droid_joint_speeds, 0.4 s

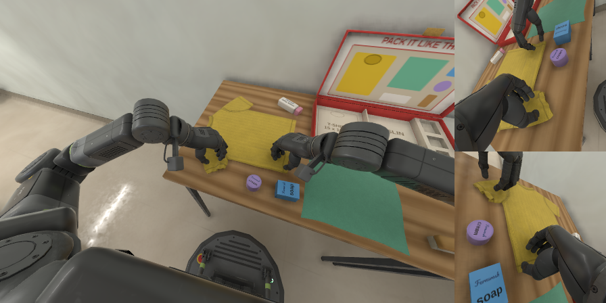R joints 81 48 -76 130 59 -67 38, 416 -75 34, 1 1 -100, 70 71 1, 27, tips 15 26 124, 21 68 125, 4 69 125, -12 69 122, -27 71 110. L joints 54 56 -42 137 69 -77 15, 375 139 43, 0 0 -100, -60 80 0, 27, tips 15 -27 124, 21 -69 125, 4 -69 125, -12 -69 122, -27 -72 109. Torso joints 187. Base. Camera 146 19 456, 53 16 -83, 24 -97 -4

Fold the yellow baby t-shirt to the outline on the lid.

[-0.05, -0.12, 0.01, 0.13, -0.39, -0.45, 0.78, 0.81, 0.003, 0.021, -0.006, 0.000, -0.013, -0.004, 0.000, -0.006, -0.004, 0.000, -0.005, 0.000, 0.000, -0.007, 0.000, 0.00, -0.04, -0.01, 0.14, -0.32, -0.18, 0.54, 0.77, -0.001, 0.002, 0.005, 0.000, 0.008, -0.002, 0.000, 0.003, 0.000, 0.000, 0.005, 0.000, 0.000, 0.005, 0.000, 0.000, 0.000, 0.000, 0.000]
